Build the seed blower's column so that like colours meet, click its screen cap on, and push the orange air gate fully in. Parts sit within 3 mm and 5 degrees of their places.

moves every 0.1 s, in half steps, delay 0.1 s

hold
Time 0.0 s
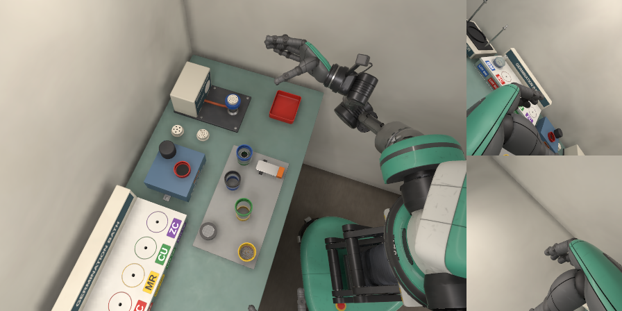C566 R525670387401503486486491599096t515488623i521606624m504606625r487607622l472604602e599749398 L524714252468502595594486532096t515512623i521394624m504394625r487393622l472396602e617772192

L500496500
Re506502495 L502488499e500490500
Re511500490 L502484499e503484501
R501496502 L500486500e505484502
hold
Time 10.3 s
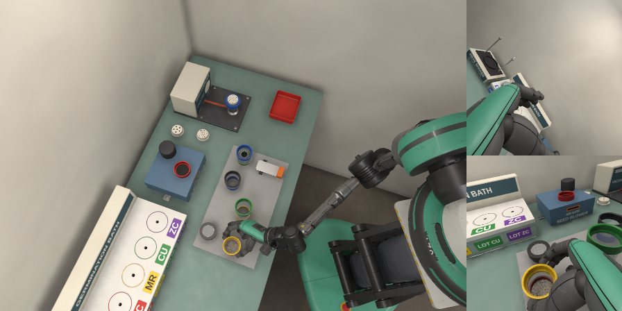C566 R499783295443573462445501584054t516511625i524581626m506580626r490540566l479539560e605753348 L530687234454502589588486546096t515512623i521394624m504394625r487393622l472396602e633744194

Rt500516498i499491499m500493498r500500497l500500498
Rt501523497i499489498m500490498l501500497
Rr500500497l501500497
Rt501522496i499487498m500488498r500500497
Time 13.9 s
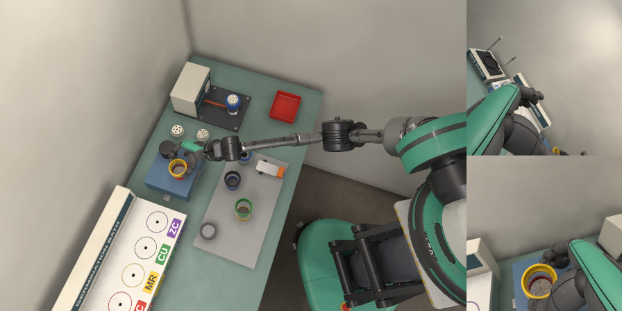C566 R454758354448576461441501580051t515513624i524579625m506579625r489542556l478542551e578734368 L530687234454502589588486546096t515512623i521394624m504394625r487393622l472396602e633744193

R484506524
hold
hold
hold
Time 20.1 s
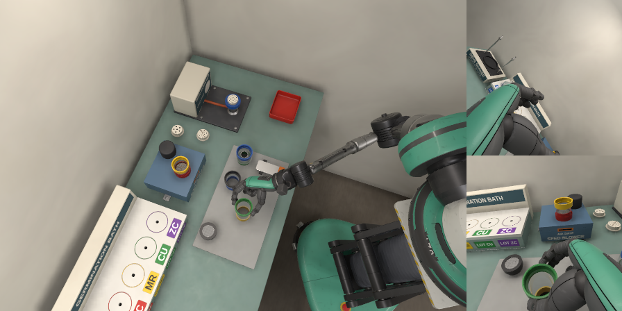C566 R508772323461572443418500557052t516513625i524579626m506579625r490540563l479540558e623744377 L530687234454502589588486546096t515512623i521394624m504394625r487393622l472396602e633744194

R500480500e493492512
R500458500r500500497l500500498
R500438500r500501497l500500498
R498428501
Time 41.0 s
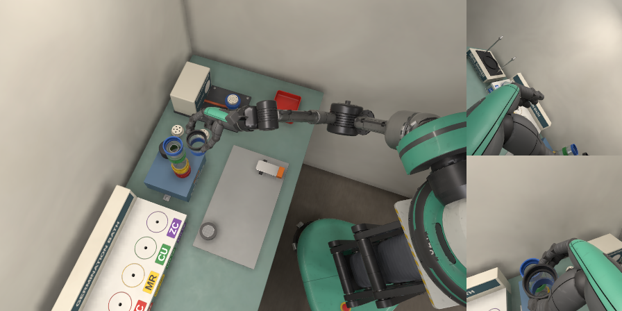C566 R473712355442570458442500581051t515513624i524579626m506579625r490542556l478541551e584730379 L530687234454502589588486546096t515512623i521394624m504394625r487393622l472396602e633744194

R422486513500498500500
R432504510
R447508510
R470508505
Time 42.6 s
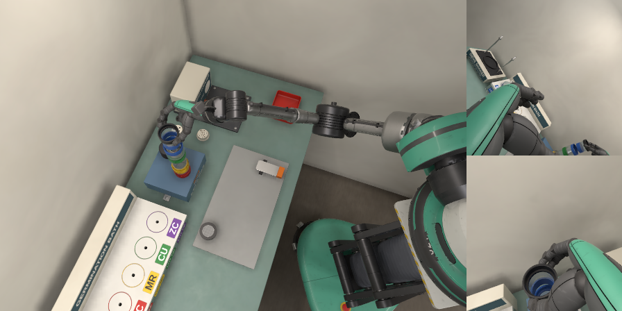C566 R456711358442570458441500581051t515513624i524579626m506579625r490542556l478541551e571723373 L530687234454502589588486546096t515512623i521394624m504394625r487393622l472396602e633744194

R500518500
R500520500
R500520500
R502518499
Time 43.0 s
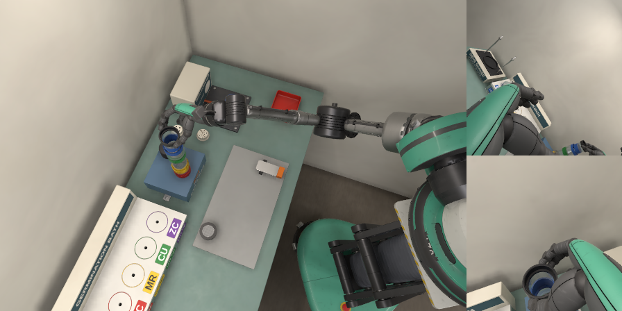C566 R456715358442570458441499581051t515513624i524579626m506579625r490542556l478541551e572724373 L530687234454502589588486546096t515512623i521394624m504394625r487393622l472396602e633744194

R502518501
hold
hold
R500502500
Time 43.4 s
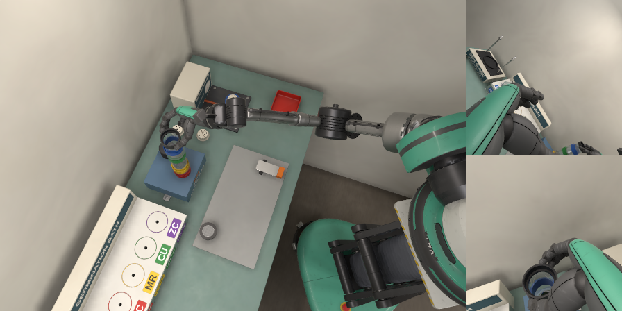C566 R456718359442570458441499581051t515513624i524579626m507579625r490542556l478541551e573725373 L530687234454502589588486546096t515512623i521394624m504394625r487393622l472396602e633744194

hold
Rt501517498i499491499m499491499
Rt500506500i500497500m500497500
R500500500t500499500i500501500m500501500
Rt500499500i500501500m500501500
Rt500499500i500502500m500502500
Rt500498500i500502500m500502500
Rt500495500i500506500m500506500r500499501l500499501
R500498500t499490500i500511500m500511500r500497503
Rt499488500i500513500m500513500r500499506l501498505
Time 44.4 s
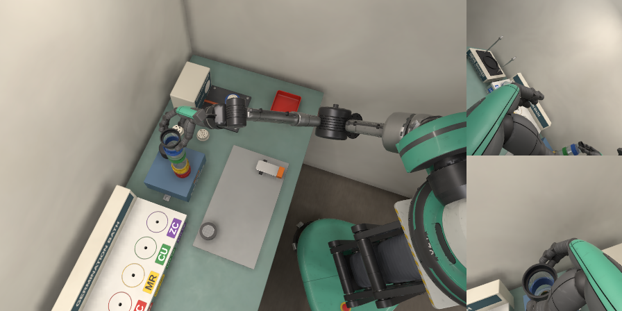C566 R456718359442570458441499581062t516508625i524585626m506585625r490542557l478541551e573725373 L530687234454502589588486546096t515512623i521394624m504394625r487393622l472396602e633744194

Rr500499505l501499504
R502494501
R511476507r500500502l500501503
R522458512r500500502l500500503e504488522
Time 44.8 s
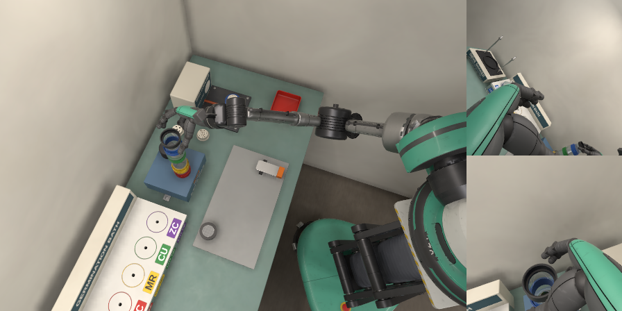C566 R456717359442570458441500581084t515497625i524596626m506596625r490540562l479540555e573725373 L530687234454502589588486546096t515512623i521394624m504394625r487393622l472396602e633744194

R541448504r500500502
R557450487500498500500r500500502
R571468458498496501500r500500502l500500501
R578494433498494501500
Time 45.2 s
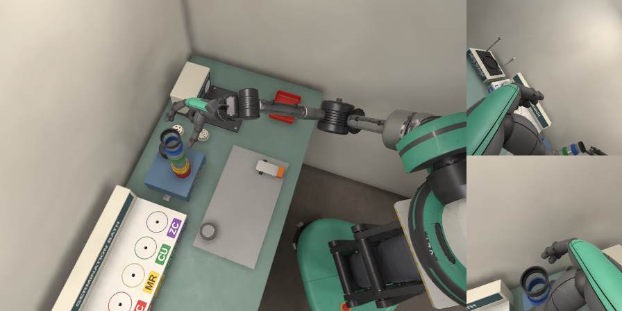C566 R467707357442570457440499580084t515497625i524596626m506596625r490540565l478540558e576725378 L530687234454502589588486546096t515512623i521394624m504394625r487393622l472396602e633744194

R570530420500492500500
R555560421499492498500l501499501
R541586427499492498500
R529596437e547540490
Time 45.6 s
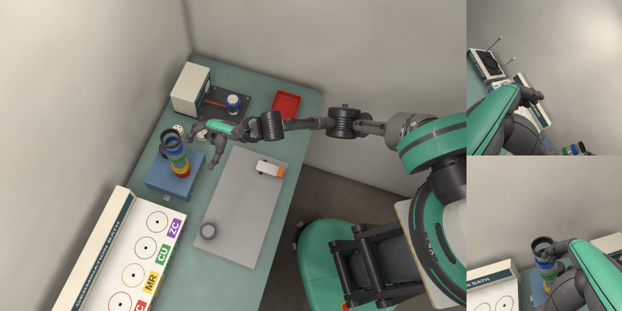C566 R479717341445570455436499577084t515497625i524596626m506596625r490540566l479539560e584733376 L530687234454502589588486546096t515512623i521394624m504394625r487393622l472396602e633744193

R521604444500494500500e547534490
R515606445500494500500e544532487
R512608448498494501500
R510608451498494501500
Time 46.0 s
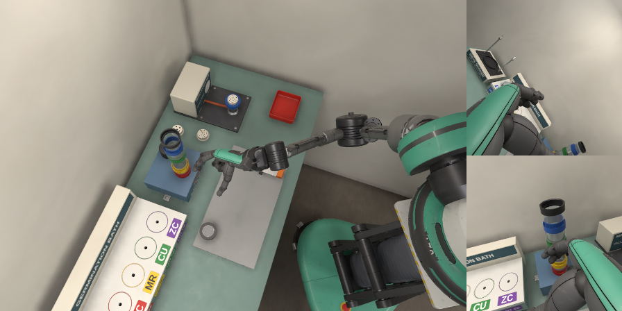C566 R483738330446570452433499575084t515497625i524596626m506596625r490540566l479539560e593740373 L530687234454502589588486546096t515512623i521394624m504394625r487393622l472396602e633744194

R509610453500494500500
R509610453500494500500
R509608453500494500500e523520474
R505602455500496500500e515518473
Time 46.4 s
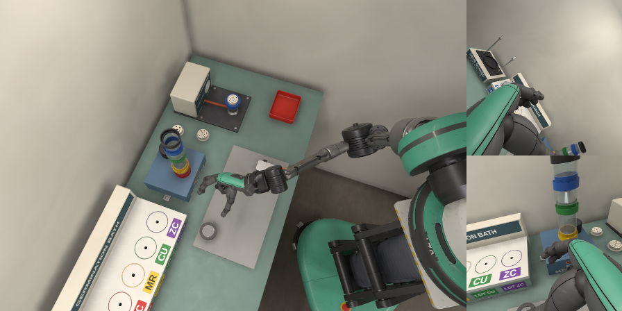C566 R484761320448569450430500572084t515497625i524596626m506596625r490540566l479539560e600746368 L530687234454502589588486546096t515512623i521394624m504394625r487393622l472396602e633744194

R498596459500496500500
R493590462
R487574471500498500500
R487558477
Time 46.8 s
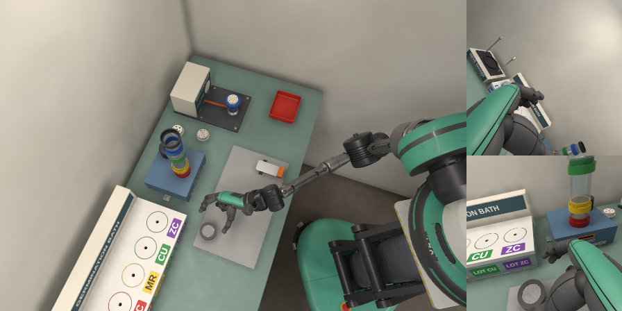C566 R483779312450569449429500570084t515497625i524596626m506596625r490540566l479539560e600749360 L530687234454502589588486546096t515512623i521394624m504394625r487393622l472396602e633744194

R490532488
hold
hold
hold
hold
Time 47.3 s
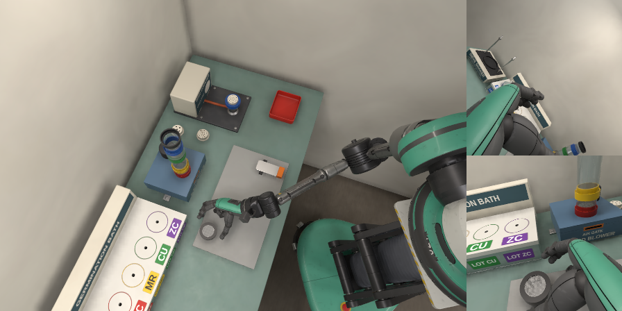C566 R482783311450569449429500570084t515497625i524596626m506596625r490540566l479539560e600749358 L530687234454502589588486546096t515512623i521394624m504394625r487393622l472396602e633744193

R494516495t500502500i499498500m500497500
R488530489t500508500i499493500m500492500
R485536486498500501500t500511500i500489500m500488500
R488532487t500511500i500489500m500488500
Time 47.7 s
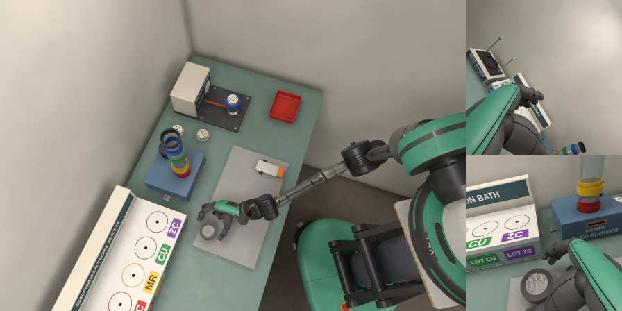C566 R480788309450569449429500570070t515504625i523589626m506589625r490540566l479539560e598750354 L530687234454502589588486546096t515512623i521394624m504394625r487393622l472396602e633744194

R493520492t500510500i500490500m500488500
Rt500510500i500491500m500495500
Rt500503500i500496500m500495500
Rt500499500i500500499m500499500
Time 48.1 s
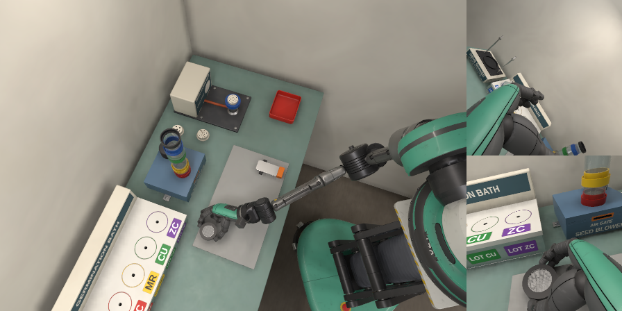C566 R479791308449569448429500570054t515511625i524580626m506580626r490540566l479539560e597750352 L530687234454502589588486546096t515512623i521394624m504394625r487393622l472396602e633744194

Rt501507499i500497499m500495499r500500499l500501499
Rt501517498i499493499m500492498r500500497l500500497
Rt502522497i499490499m500490497
R500496500i499490499m500490497r500500497l501500497
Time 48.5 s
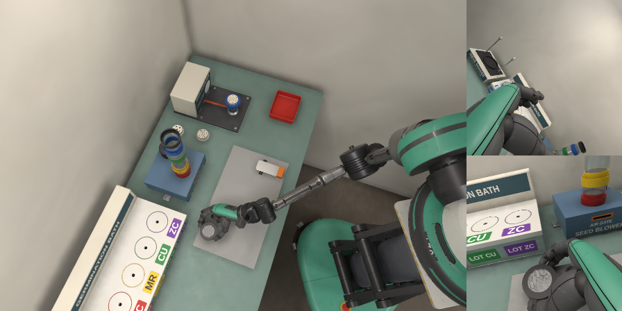C566 R479791308449569448429500570052t515512624i524579625m506579625r490540564l479539558e597750352 L530687234454502589588486546096t515512623i521394624m504394625r487393622l472396602e633744193

R500474500t501522496i499488498m500487497r500500497l501501497e496494514
R500452500i499488499r500500497
R500442500r500500497l500500498
R501452502t501523497r500500497l500500498
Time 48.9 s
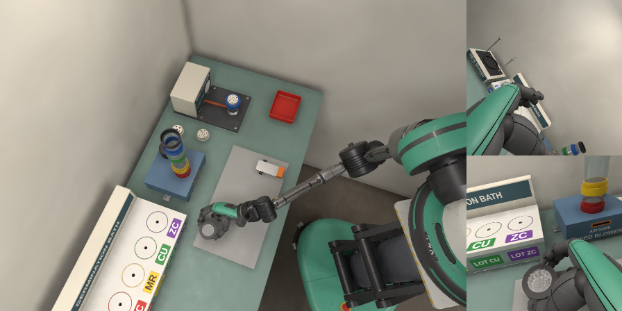C566 R479785308449569448429500570051t515512624i524578625m507578625r491540561l479540555e597749354 L530687234454502589588486546096t515512623i521394624m504394625r487393622l472396602e633744194

R498470501
R498488501
R500498500r499501498l500501498
hold
R501496502
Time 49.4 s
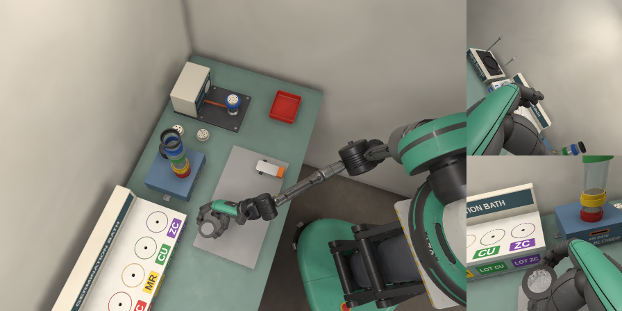C566 R479780308449569448429500570051t515512624i524578625m507578625r490540557l479540552e596749356 L530687234454502589588486546096t515512623i521394624m504394625r487393622l472396602e633744194

R498480507
R495458512500502500500m499489498r500502499l500501499
R491430519500504500500
R489410526500506500500e480486523
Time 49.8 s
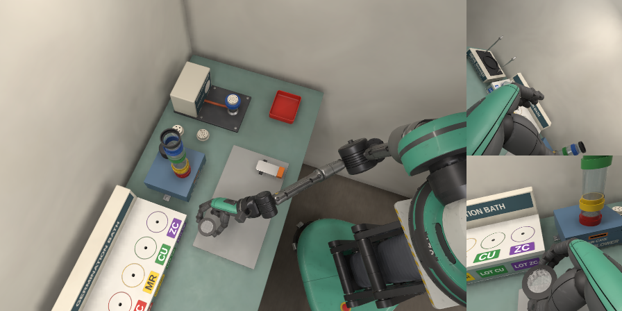C566 R478774310449569449429500571051t515512624i524578625m506578625r490542556l478541551e595748357 L530687234454502589588486546096t515512623i521394624m504394625r487393622l472396602e633744194

R486398531
R485396534500504500500
R485394534498504501500
R487394533498506501500e465478515
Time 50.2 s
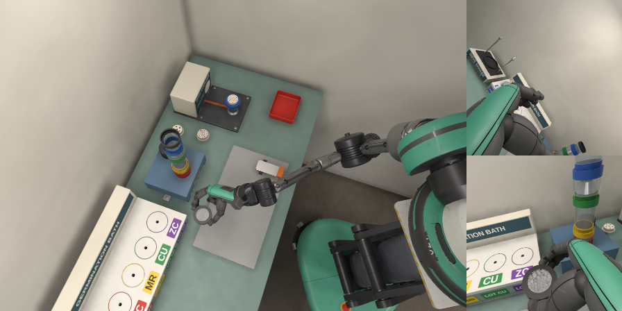C566 R475754316447569450432500573051t515512624i524578626m506578625r490542556l478542550e590744362 L530687234454502589588486546096t515512623i521394624m504394625r487393622l472396602e633744194

R485394534500506500500e460474514
R486394536500506500500e457470511
R484396538
R483398541500504500500
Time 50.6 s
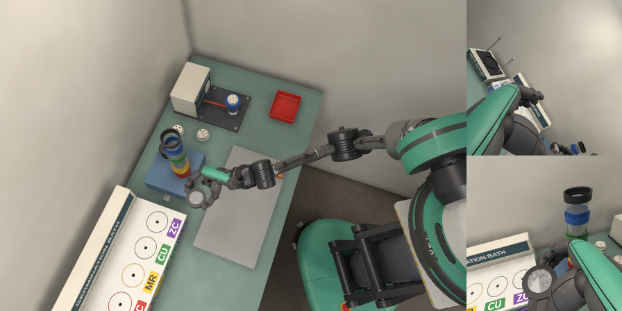C566 R473732323445568452435501576051t515512624i524578626m506578625r490542556l478542550e582738364 L530687234454502589588486546096t515512623i521394624m504394625r487393622l472396602e633744194

R481400548500506500500
R479406554500506500500
R474418564500506500500
R469432576498506501500e469458522
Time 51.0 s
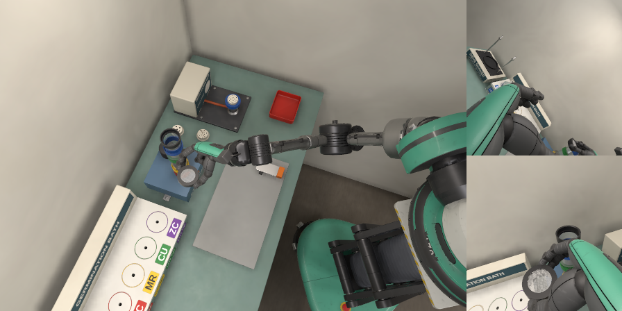C566 R469715332444568454437501578051t515512624i524578626m506578625r490542556l478542550e575733365 L530687234454502589588486546096t515512623i521394624m504394625r487393622l472396602e633744194

R465456586499506502500
R465476590
R465494586500502500500
R467500579500502500500
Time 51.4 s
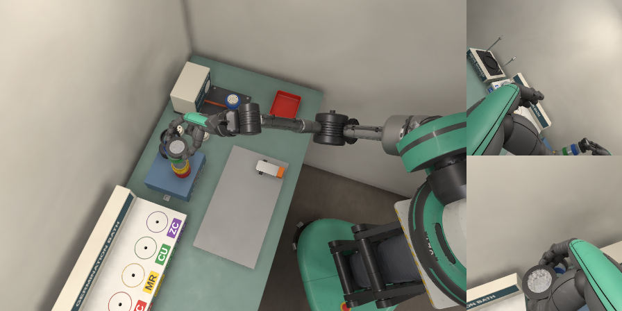C566 R462705351442568455440501580051t515512624i524578626m506578625r490542556l478542550e570725370 L530687234454502589588486546096t515512623i521394624m504394625r487393622l472396602e633744194

R474508564
R480508550
R488504529
hold
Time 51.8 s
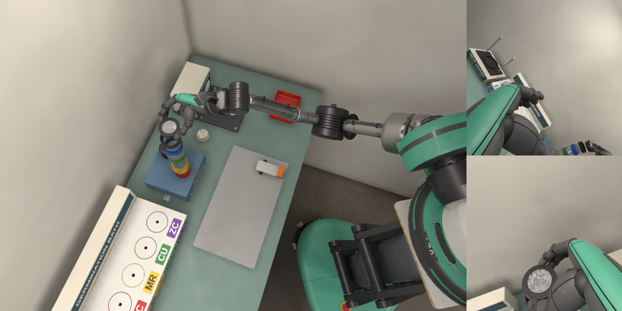C566 R457706362442568456440501580051t515512624i524578626m506578625r490542556l478542550e570723372 L530687234454502589588486546096t515512623i521394624m504394625r487393622l472396602e633744194

hold
hold
hold
hold
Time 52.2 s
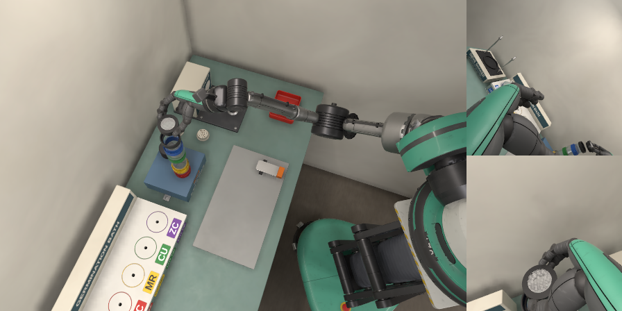C566 R456706363441568456440501580051t515512624i524578626m506578625r490542556l478542550e570722373 L530687234454502589588486546096t515512623i521394624m504394625r487393622l472396602e633744194

R502502491502502499500
R501504483504502499500
R499506477
R500508479
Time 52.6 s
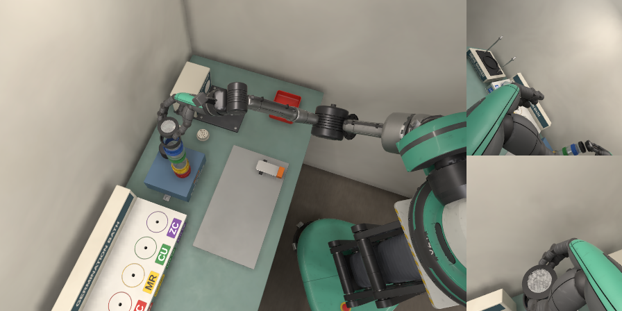C566 R456707361441569458441500581051t515512624i524578626m506578625r490542556l478542550e570723371 L530687234454502589588486546096t515512623i521394624m504394625r487393622l472396602e633744194

R500512485
R500516492
R499520498
R500522500
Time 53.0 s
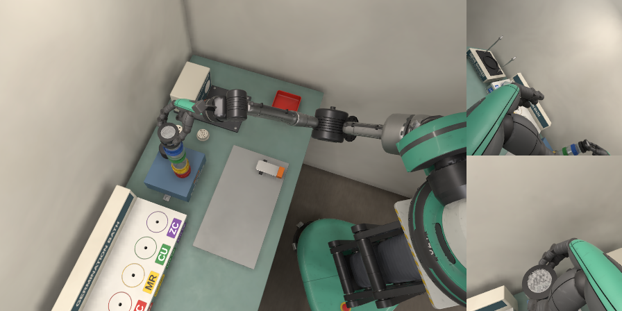C566 R456710359441569458441500581051t515512624i524578626m506578625r490542556l478542550e570724370 L530687234454502589588486546096t515512623i521394624m504394625r487393622l472396602e633744194

R500522500
R502518499
hold
hold
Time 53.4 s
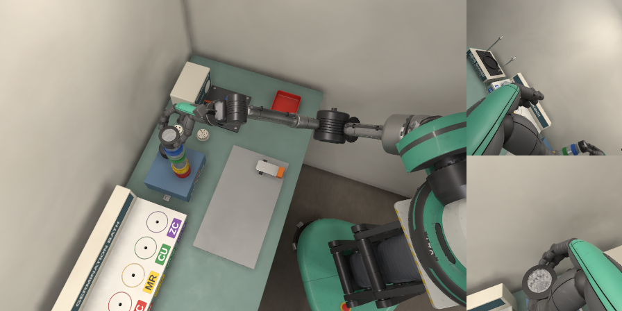C566 R456713359441569458441499581051t515512624i524578626m506578625r490542556l478542550e572726370 L530687234454502589588486546096t515512623i521394624m504394625r487393622l472396602e633744194

Rt500523496i499489498m500489497r500501500
hold
Rt500517498i499492499m500492498
Rt500506500i500497500m500497500r500499500
R500500500t500499500i500501500m500501500
Rt500499500i500501500m500501500
Rt500499500i500502500m500502500
Rt500498500i500502500m500502500
R500498500t500495500i500507500m500507500r500500501l500499501
Rt500490500i500511500m500511500r500499502l500499503
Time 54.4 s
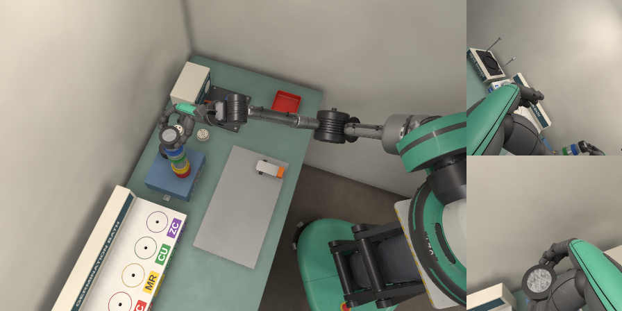C566 R456714359441569458441500581057t515509625i524581626m506581625r490542556l478542550e572726370 L530687234454502589588486546096t515512623i521394624m504394625r487393622l472396602e633744194

R498496499t500488500i500514500m500514500r500499506l501498506
R491488492506500492500t500492500r500499504l500500504
R482480482511500482500l500499502
R472480469516500476500r500500502l500500502
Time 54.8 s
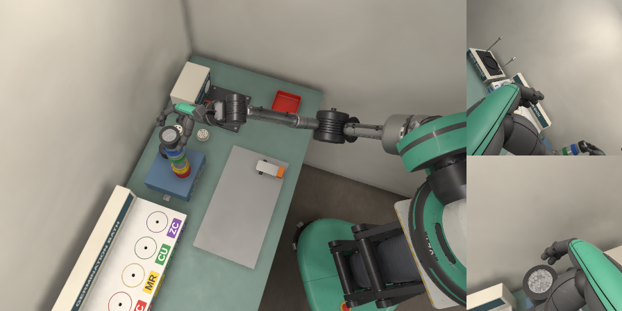C566 R455713358442570458441500581082t515497625i524595626m506594626r490541561l478540555e570725370 L530687234454502589588486546096t515512623i521394624m504394625r487393622l472396602e633744193

R466488458518500476500
R472494450515500481500r500500502l500500503
R481498449509500489500r500500502e471470467
R491510463r500500502e488490483
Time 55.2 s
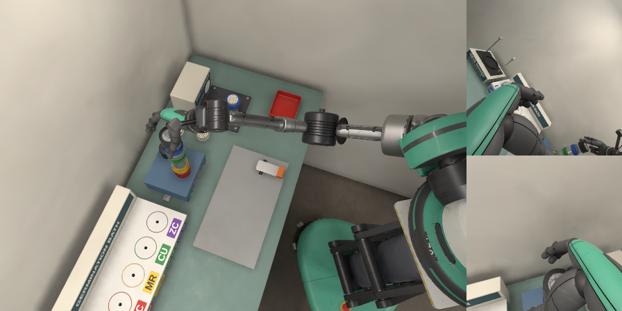C566 R450711351455583467441500581084t515497625i524596626m506596625r490541563l478540557e559715362 L530687234454502589588486546096t515512623i521394624m504394625r487393622l472396602e633744194

R496520480r500500502l501500501
R498524494r500500502
R498524499
R498526499l500499501
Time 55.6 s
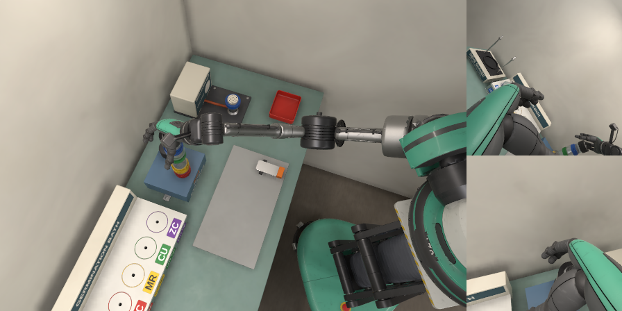C566 R448713346456584468441500581084t515497625i524596626m506596625r490541565l479540559e558714360 L530687234454502589588486546096t515512623i521394624m504394625r487393622l472396602e633744194

R498532499r500500501
R496534499r500500501
Rr500500501
Rl501500500
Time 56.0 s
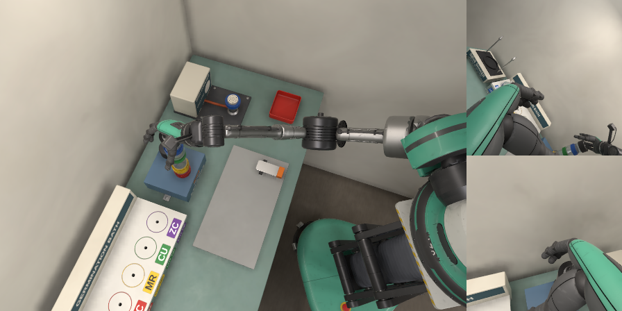C566 R449714346455584470441498581084t515497625i524596626m506596625r490540566l478539560e558714360 L531687234454502589588487546096t515512623i521394624m504394625r487393622l472396602e633744194

hold
hold
Rt500499500i498502500m499494499
Rt500496500i496505500m498473491
Rt500493499i493508499m499457474
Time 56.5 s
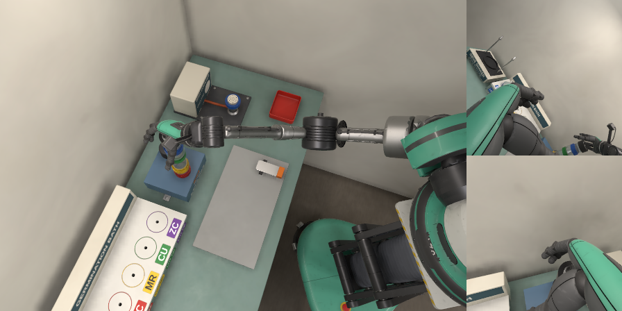C566 R449714346455584470441497581084t515496625i523597626m506593625r490540566l479539560e558714360 L531687234454502589588486546096t515512623i521394624m504394625r487393622l472396602e633744194

Rt500493498i493507498m501456455
hold
Rt500497499m500491478
Rm501498491
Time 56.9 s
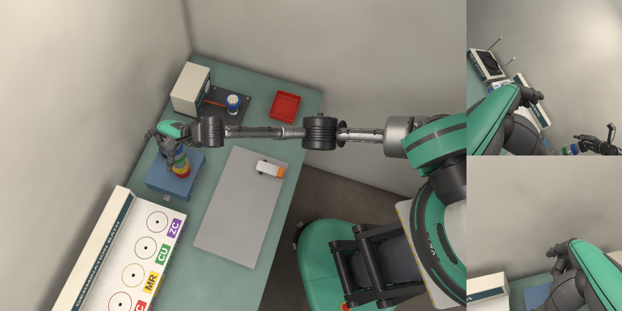C566 R449714346455584470441497581070t515489623i516605624m506544581r490540566l479539560e558714359 L531687234454502589588486546096t515512623i521394624m504394625r487393622l472396602e633744194

Rm500500494
hold
Rm500500498l500501500
hold
